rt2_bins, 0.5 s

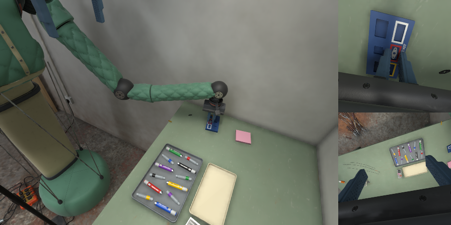R 640 56 616, 0 0 -100, 0 100 0, 110. L 864 539 25, 0 0 -100, -97 -26 0, 15. Camera 1030 -190 745, -38 62 -69, 84 54 2

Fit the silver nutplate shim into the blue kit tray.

0 128 128 128 128 128 128 0 129 111 186 128 128 128 182
